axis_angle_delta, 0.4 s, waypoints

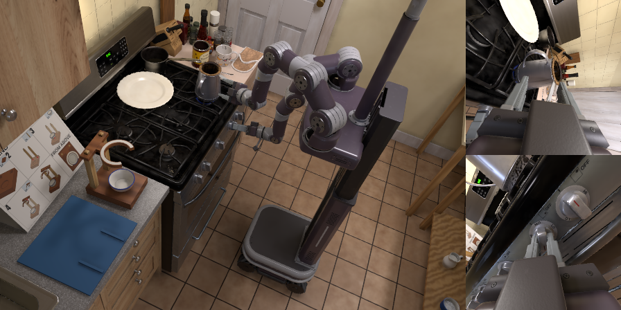R 465 -128 845, 98 -2 -21, -15 -78 -61, 18. L 542 -64 1123, 83 -44 -36, 4 -59 81, 60. Base. Camera 110 1329 2355, 15 -64 -76, -92 -37 13

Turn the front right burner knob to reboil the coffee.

right position: 0.0 -0.1 0.0; rotation: 0.98 0.00 -0.21 39.9; gripper: 0.0
left position: -2.9 -1.2 1.6; rotation: -1.00 0.00 -0.06 17.8
base: 0.0 0.0 0.0
